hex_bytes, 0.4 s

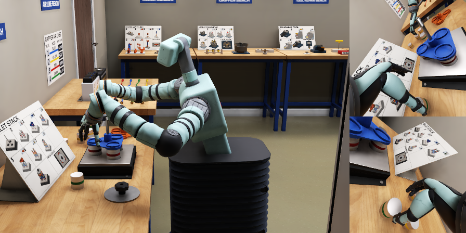R -394 608 1871, 0 100 0, -71 0 -70, 61, tips 12 2 105, 18 76 105, 3 76 105. L -318 535 1468, 0 100 0, 69 0 -72, 81, tips 13 10 103, 18 -89 104, 3 -90 105. Base. Camera 707, 0 28 96, 100 0 0

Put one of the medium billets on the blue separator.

7F780BA377DD7FA7FF5047FF8278008017DD8008097E2800800800800800800800000800800800800800800800800800800800800
